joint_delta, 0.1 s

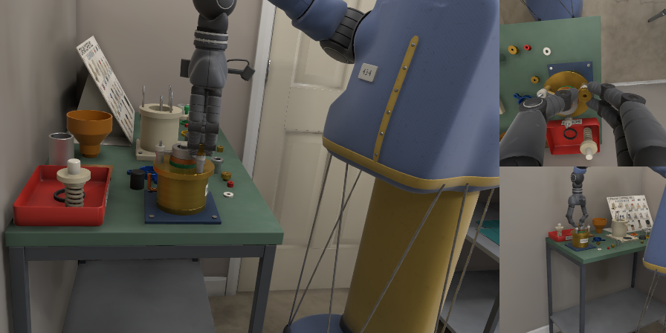R joints 119 18 -109 113 -71 21 120, 654 29 159, 0 0 -100, 44 90 0, 12, tips 0 -18 176, 15 17 177, -15 17 177. Torso joints 625. Camera 1015 742 400, -53 -78 -33, -85 52 13

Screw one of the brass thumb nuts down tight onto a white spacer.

R501500500499500501499504t500498500i500502500m500502500
